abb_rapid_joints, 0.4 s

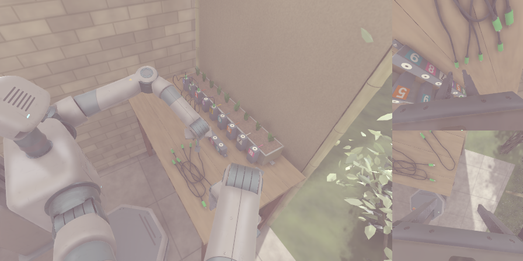R joints -4 116 16 124 -63 84 -143, 407 -446 260, 0 0 -100, 0 -100 0, 128. L joints 97 3 -109 89 -102 98 -35, 638 34 62, 27 46 -85, -86 51 0, 30. Torso joints 633. Base. Camera 219 -554 885, 40 56 -73, 81 -59 -1
T_ROB_R: MoveAbsJ [-4.3,115.6,15.5,123.6,-62.9,84.3,-143.3], vmax, fine, tool0;
T_ROB_R: g_MoveTo 128.0;
T_ROB_L: MoveAbsJ [96.5,3.2,-109.1,89.3,-101.9,97.6,-34.8], vmax, fine, tool0;
T_ROB_L: g_MoveTo 30.4;
Set_torso [633.4];
Set_base [0.0,0.0,0.0];

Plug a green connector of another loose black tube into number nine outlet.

T_ROB_L: MoveAbsJ [94.2,2.7,-110.6,88.5,-103.7,96.2,-34.1], vmax, fine, tool0;
Set_base [0.1,0.0,0.0];
